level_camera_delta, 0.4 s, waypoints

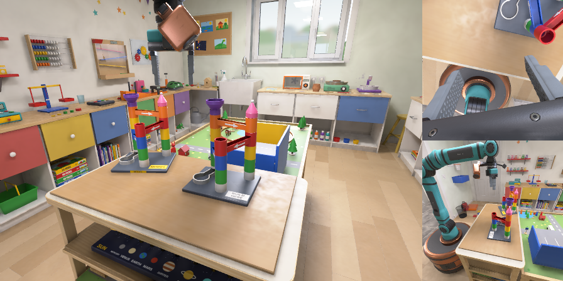R -101 47 623, 0 100 -1, 100 0 3, 78. Camera 1151, -1 33 94, 100 2 0

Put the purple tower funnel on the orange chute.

done
